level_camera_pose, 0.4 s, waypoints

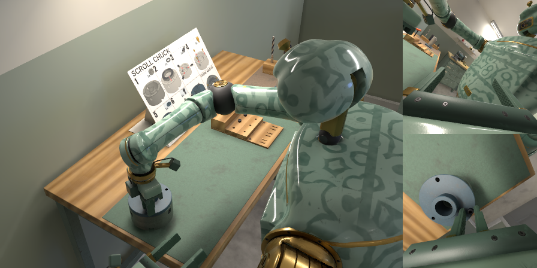R -163 811 712, 0 100 0, 54 0 -84, 20. L -49 723 520, 73 -21 65, 51 -47 -72, 110. Base. Camera 897, -1 62 79, 100 2 0
R459703428500600500554500416020 L488681380573479565551453428110 B500500500

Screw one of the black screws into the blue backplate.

R459703428500600501600500491020
